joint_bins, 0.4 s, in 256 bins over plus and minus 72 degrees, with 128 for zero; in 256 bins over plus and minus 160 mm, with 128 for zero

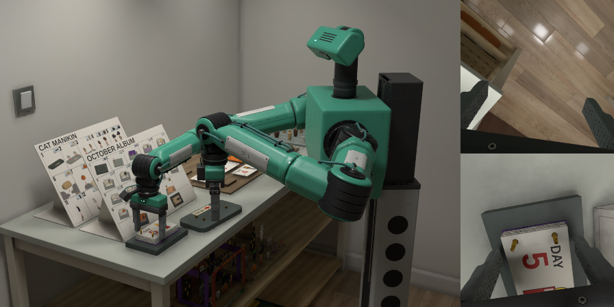R joints 79 -6 -84 55 -103 89 2, 661 129 53, 0 0 -100, 86 -52 0, 83. L joints 110 77 -93 118 102 -102 43, 457 407 252, 0 0 -100, 0 100 0, 110. Torso joints 583. Base. Camera 453 1839 876, -2 -95 -32, -100 2 0

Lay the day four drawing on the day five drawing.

130 129 129 130 129 130 129 191 128 128 128 128 128 128 128 255 128 128 128 128
